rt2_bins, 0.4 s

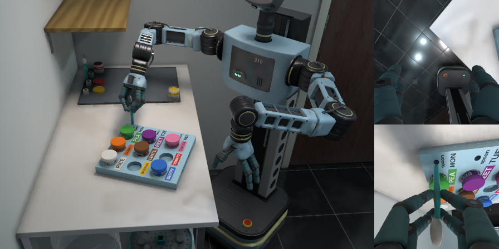R 525 -263 952, 54 20 -82, -36 93 0, 6, tips 19 -10 131, 19 12 131, -19 7 131, -19 -4 131. L 532 237 949, 0 0 -100, 0 -100 0, 112, tips 19 66 131, 19 -66 131, -19 -66 131, -19 66 131. Base. Camera 1218 635 1676, -61 -53 -58, -67 74 2

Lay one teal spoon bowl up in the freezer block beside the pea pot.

0 128 129 122 128 128 128 255 128 128 128 128 128 128 128 128 128 128 128 128 128 128 128 128 128 128 0 128 128 128 128 128 128 128 128 128 128 128 128 128 128 128
